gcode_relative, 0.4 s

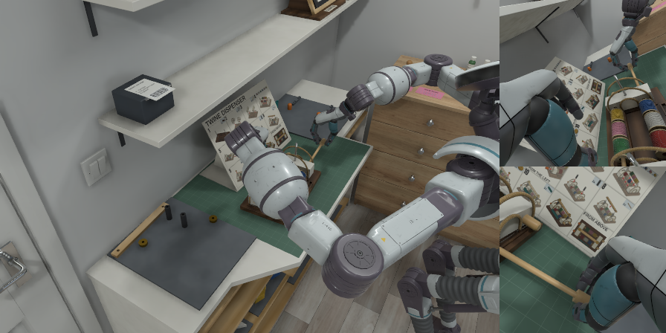R 703 54 56, -1 4 -100, 94 35 0, 18, tips 21 38 153, 30 77 154, 6 76 155. L 664 474 214, 15 -20 -97, -57 78 -25, 35, tips 21 -20 153, 21 -96 155, 9 -54 93. Base. Camera -92 1229 1034, 57 -53 -63, -69 -73 -1

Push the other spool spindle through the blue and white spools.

T1 G91 G1 X-20.0 Y58.0 Z0.8 A0.0 B0.0 C0.0 S2.8
T1 M100 (thumb) 0.1 -1.1 0.7
